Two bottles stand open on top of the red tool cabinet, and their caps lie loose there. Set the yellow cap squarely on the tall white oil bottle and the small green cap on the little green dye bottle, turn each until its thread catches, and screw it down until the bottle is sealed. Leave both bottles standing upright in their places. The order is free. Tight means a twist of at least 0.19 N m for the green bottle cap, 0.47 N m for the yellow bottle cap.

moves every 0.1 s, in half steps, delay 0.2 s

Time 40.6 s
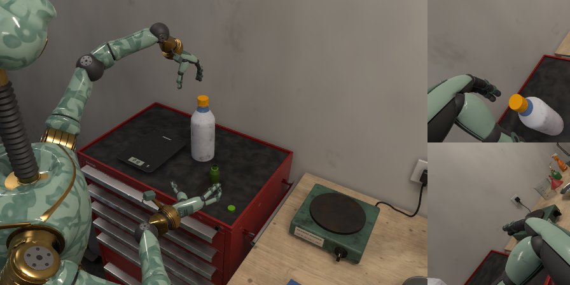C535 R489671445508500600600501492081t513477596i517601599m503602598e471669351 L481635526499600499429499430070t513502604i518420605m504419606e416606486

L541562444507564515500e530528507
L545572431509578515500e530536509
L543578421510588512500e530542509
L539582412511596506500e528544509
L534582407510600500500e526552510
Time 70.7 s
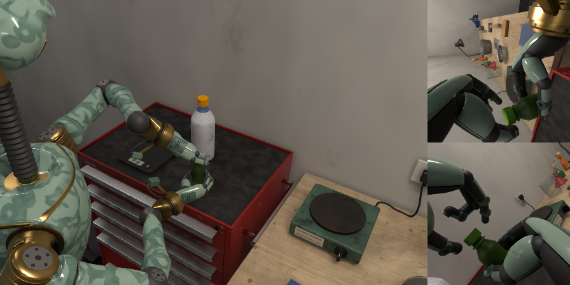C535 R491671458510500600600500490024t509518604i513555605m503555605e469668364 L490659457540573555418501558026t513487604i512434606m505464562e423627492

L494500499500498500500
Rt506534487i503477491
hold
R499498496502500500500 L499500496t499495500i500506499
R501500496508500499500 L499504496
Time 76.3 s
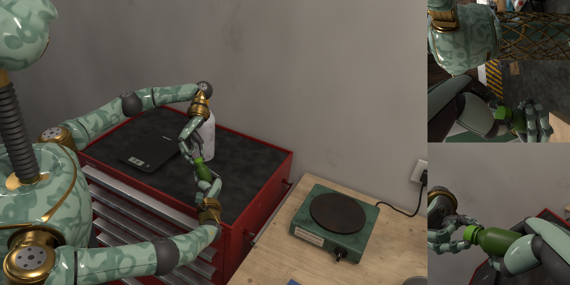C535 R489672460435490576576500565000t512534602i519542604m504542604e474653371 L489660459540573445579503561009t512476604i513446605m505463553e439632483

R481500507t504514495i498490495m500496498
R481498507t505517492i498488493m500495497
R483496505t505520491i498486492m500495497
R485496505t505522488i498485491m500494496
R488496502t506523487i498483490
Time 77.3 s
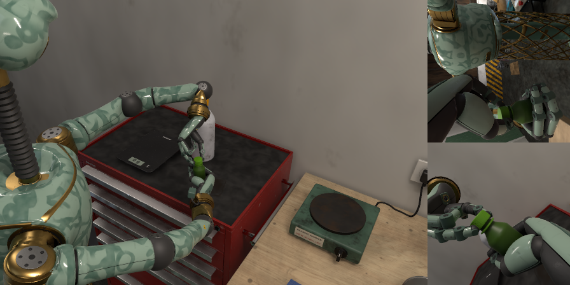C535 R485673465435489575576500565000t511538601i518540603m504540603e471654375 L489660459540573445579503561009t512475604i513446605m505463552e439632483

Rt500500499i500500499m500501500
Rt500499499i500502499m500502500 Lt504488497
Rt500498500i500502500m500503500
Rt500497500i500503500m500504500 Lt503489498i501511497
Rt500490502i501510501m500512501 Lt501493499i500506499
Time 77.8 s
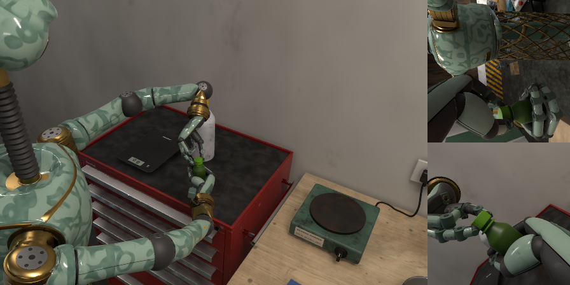C535 R485673465435490575576500565000t511535601i518542603m503541603e471654375 L489660459540573445579503561009t513476604i513446605m505463552e439632483

Rt501476503i500520502m500517502 Lt501495499i500504499m500500501
Rt502467502i499525502m500520502
Rt501479501m500518501 L493498495t500495499i501506499
Rt500493500i499510500m500512500 Lm500500501
Rt500502500m500507500 Lt499494498i501507498
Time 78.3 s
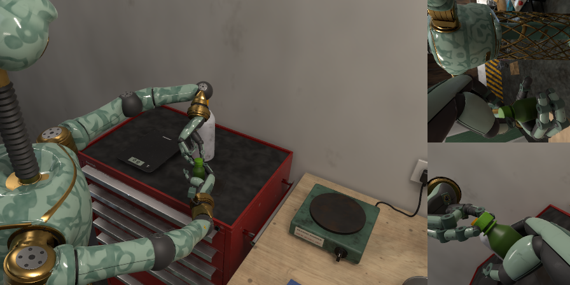C535 R485673465435490576576500565034t512513604i519561605m503559605e471654374 L489661459540573445579503561010t515476604i513445605m505463553e439632483

hold
Ri500501500
hold
hold
hold
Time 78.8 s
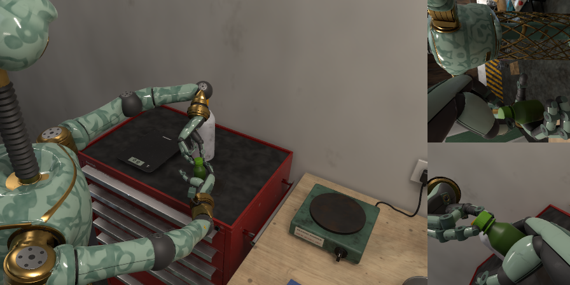C535 R485673466435490576576500565052t513507604i518571605m503572605e471654374 L489660459540573445579503561010t514477604i513446605m505463554e439632483

L493500493500490500500
L492500491500472500500
R494498491500502500500 L488500492500452500500e438514541
R496496489500504498500 L486500490500434500500t500492498i501508498
R498496486498506498500 L488498488500424500500t500490498i501509498
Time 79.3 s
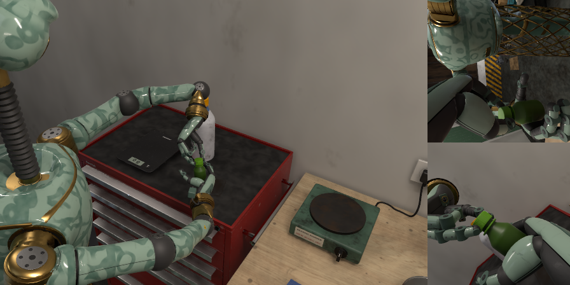C535 R485673465435490576576500565052t513507604i518571605m503572605e471654374 L489661459545573449573503569010t514477604i513446605m505463554e435632487

R499496484498508498500e509504482 L492498487500422500500t500489497i502510497m500500499
R504496479497510496500 L496500487500422500500t500488497i502512497
R508496476495510497500 L500500486500424500500t500487497i502514496
R510496478495512497500 L500500486500426500500t500488497i501512496
R509498480495512497500 L500500486500430500500t500490497i501510497
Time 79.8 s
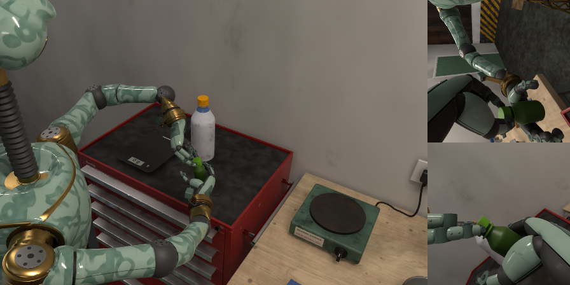C535 R486673464439492579579500561052t513507604i518571605m503572605e474654369 L488661459566574485519502598009t514476604i513446605m505463553e411634496

R505498481495512497500 L498498486498434500500t501487496i502512496
R505498481495512497500 L500498488498436500500t501486496i502514496
R505498481497512496500 L503498491500446498500t501485495i502515495
R505496483497510496500 L501498496499470496500
R502496487498506498500 Lt501487496i502513496m500499500
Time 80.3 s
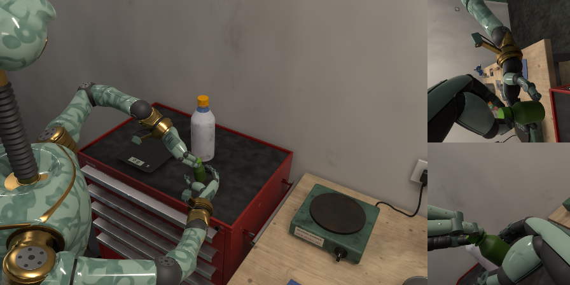C535 R490672459449498586586500551052t513507604i518571605m503572605e476656360 L488661457559574533450501586009t513476604i513446605m505463553e409631496

R497498492 Lt500492498i501509497
Lt500494499i501507498
Lm500500501
hold
hold
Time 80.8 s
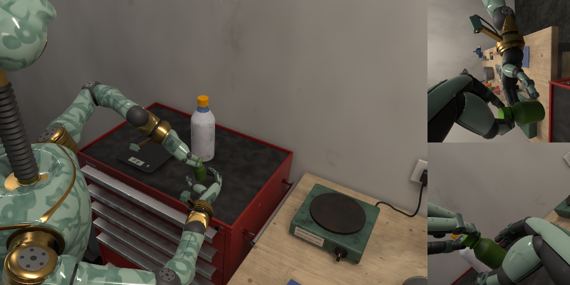C535 R491672457454500589589500546052t513507604i518571605m503572605e476658357 L488661457555573540439503579010t513476604i513446605m505462553e411631496

hold
R495498497 L501498496
L502498498
L500498498
R495498497
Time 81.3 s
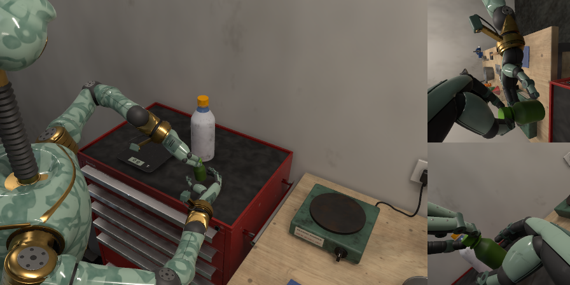C535 R491672457454500589589500546052t513507604i518571605m503572605e476658357 L489661457555573540439503579010t513477605i513446605m505462553e412630495

hold
hold
R498498498503500495500
R500498500508500486500
R500498502511500484500
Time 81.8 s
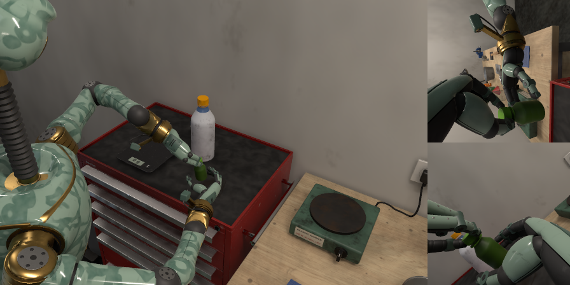C535 R491672457454500589589499546052t513507604i518571605m503572605e476658357 L489660457555573540439503579010t513477605i513446605m505462553e412630495

R501498504511502484500
R500498502508502488500
hold
hold
Rt500501500i500499500m500499500
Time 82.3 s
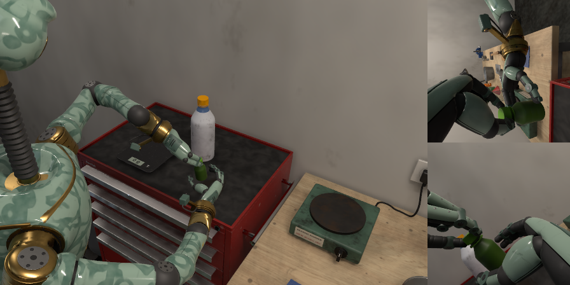C535 R493672458454499589588485545052t513507604i518571605m503572605e475658361 L489660457555573540439503579010t513477605i513446605m505462553e412630495

Rt500505500i500495500m500495500
hold
Rt500505500i500495500m500495500
Rt500504500i500495500m500495500
Rt500504500i500495500m500495500
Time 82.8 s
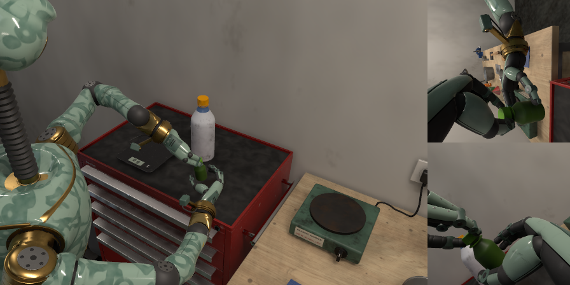C535 R493672458454499589588484545045t513510604i518568605m503568605e475658361 L489660457555573540439503579010t513477605i513446605m505462553e412630495

Rt500504500i500495500m500495500
Rt500504500i500495500m500495500
Rt500504500i500495500m500495500
Rt500501500i500495500m500495500
Rt500507499i500496499m500498499
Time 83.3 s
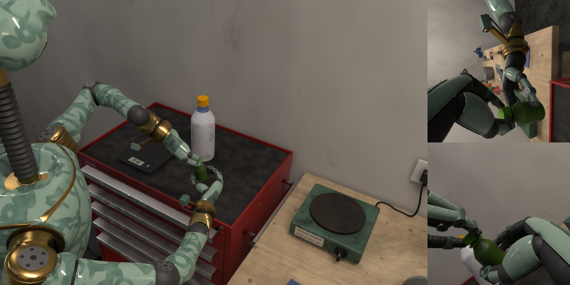C535 R493672458454499589588484545031t513516605i518560605m503560605e475658361 L489660457555573540439503579010t513477605i513446605m505462553e412630495

Rt501522494i499488496m500495498
Rt503534487i499481492m500491496
Rt504535486i499479492m501489496
Rt504534486i500477492m501487496
hold
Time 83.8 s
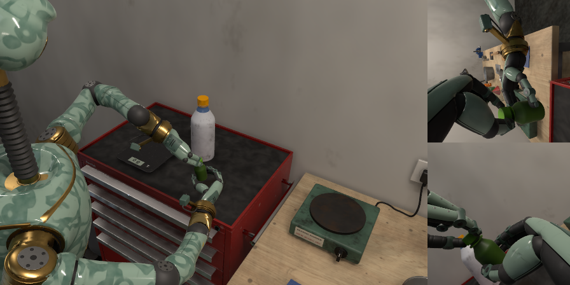C535 R493672458454499589588484545027t513519604i517558605m503559605e475658361 L489660457555573540439503579010t513477605i513446605m505462553e412630495

Rm500487495
Ri497477491
hold
hold
hold
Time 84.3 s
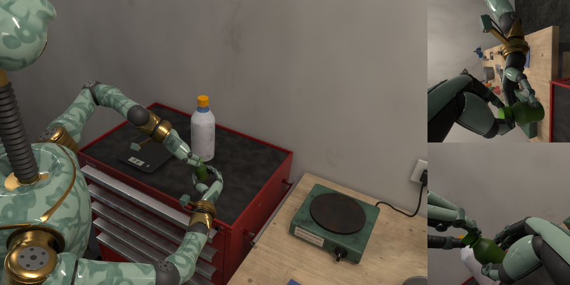C535 R493672458454499589588484545027t513519604i520558605m504559605e475659361 L489660457555573540439503579010t513477605i513446605m505462553e412630495

hold
hold
Lt499492498i501507498
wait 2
Lt500495499i501505499
Lt500499500i500501500
Lt500501500i500499500
Lt500502500i500498500
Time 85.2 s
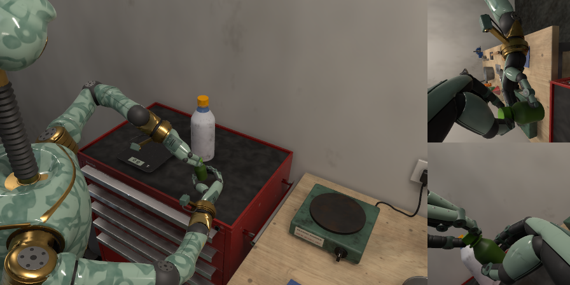C535 R493672458454499589588484545027t513519604i519558605m503559605e475659361 L489660457555573540439503579010t513477605i513446605m505462553e412630495

Lt500504500i500497500
Lt500505500i500496500
Lt500508500i500491500m500501504
Lm500500505
Rt505534486 Lm500500505
Lm500500505
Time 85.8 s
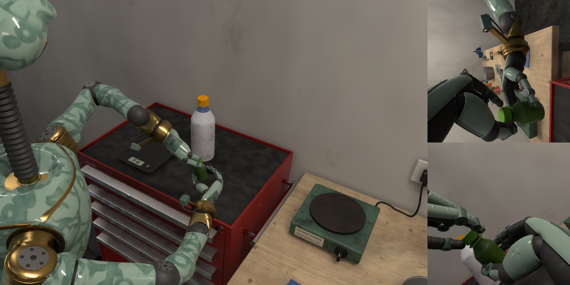C535 R493672458454499589588484545027t513519604i519558605m503559605e475658361 L489660457555573540439503579022t513484605i513438606m505463556e412630495

Lm500501504
hold
hold
hold
R495498495498500500500 L497500496500496500500
R493498493495500507500 L499500496500478502500
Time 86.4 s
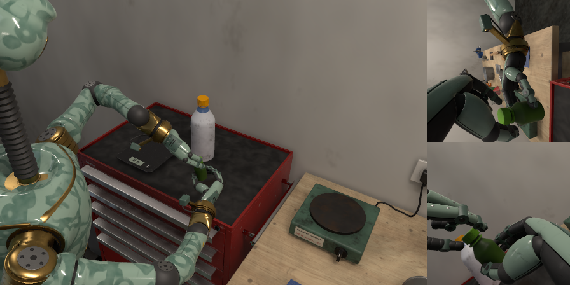C535 R493672458454499589588484545027t514519604i519558605m503558605e475658361 L489660457555573540439503579026t513487605i513434606m505464562e412630495

R491498494494500513500 L503498493500462502500
R490500492493500516500e501502494 L505496493500456498500e556490484
R490500492491500516500e501502492 L505496495500458498500
R491498494492500514500e501498496 L501498496500476498500
R491498495495500509500e502496500
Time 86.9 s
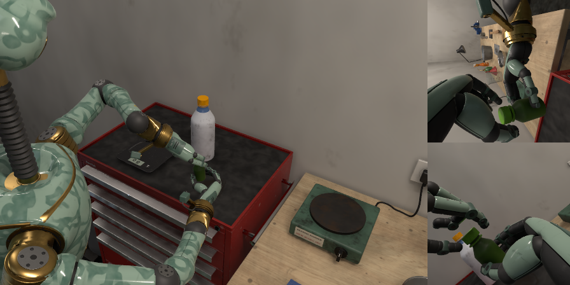C535 R492672458454500589589495546027t514519604i519558605m503558605e475659359 L490660457542573553420503559026t513487605i513434606m505464562e420628493

Re501496504 L494500499500498500500
R491498497
hold
hold
Lt500494500i500506500
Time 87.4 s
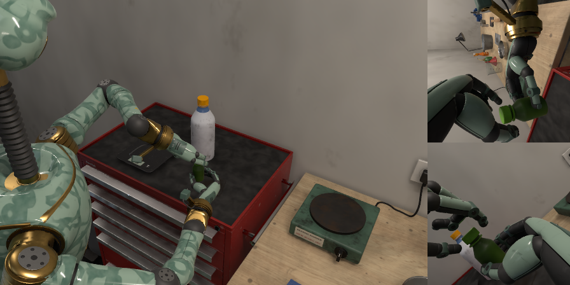C535 R491672457454500589589502546027t514519604i519558605m503558605e475659357 L489660458538573556415503553026t513487605i513434606m505464562e424627492

hold
L499498496i500506500
R493498497 Lt500495500i500506500
Lt500495500i500506500
Lt500495500i500506500
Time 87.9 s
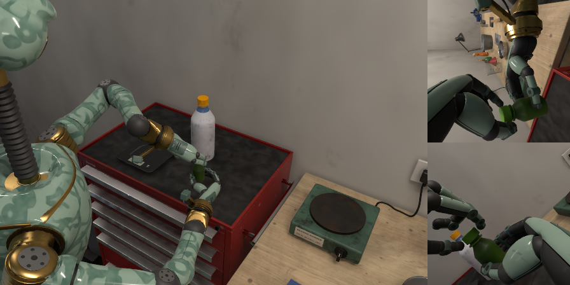C535 R491672457454500589589502546027t514519604i519558605m503558605e476659357 L490660457538573556415503553017t513482605i513441606m505464562e424627491

Lt500495500i501506500
Lt500497499i501504499
Lt500492497i501509497m500500499
Lt501486496i502514495m500500497
Lt501484496i502515495
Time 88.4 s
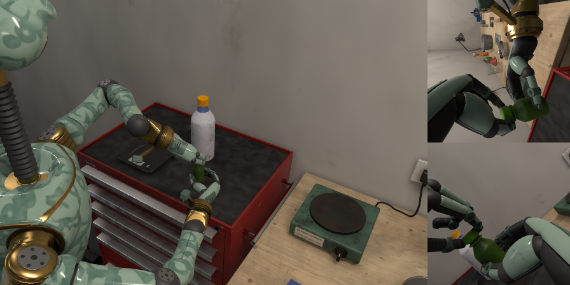C535 R491672457454500589589502546027t514519604i519558605m503558605e475659357 L490660457538573556415503553011t513478605i513446606m505464562e424627491

Lt501484496m500500497
Lm500500497
hold
Lm500500497
hold
Lt501490497i502510497m500500498
Lt500494498i501507498m500500498
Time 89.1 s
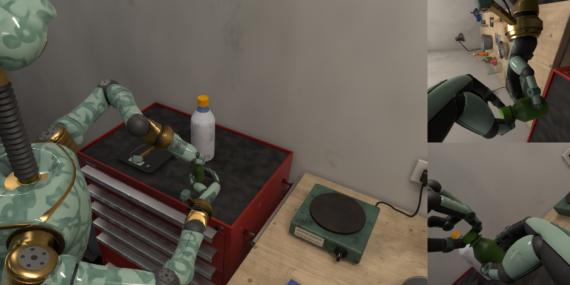C535 R491672457454500589589502546027t514519604i519558605m503558605e475659357 L490660457538573556415503553009t513477605i513447605m506463556e424627491

Lm500499498
Lm500499499
Li501507498
hold
Lt501492498
Li501508498
Lt501491498
hold
Lm500500499
hold
Li501509497
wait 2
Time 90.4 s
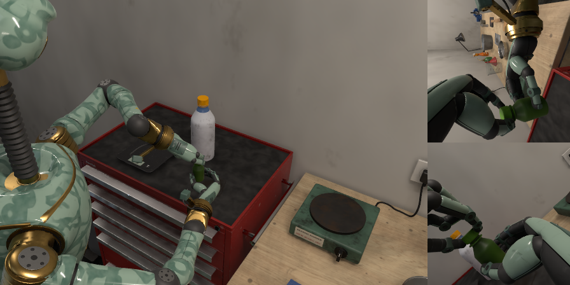C535 R491672457454500589589502546027t514519604i519558605m503558605e475659357 L490660457538573556415503553011t513477604i513446605m506462553e424627491

Lt501489497i502511497
Lt501488497
L496498499500508500500
Rt503534486i498476490m501487495 L496498499500520500500
L496500499502526500500
L494500499502526500500
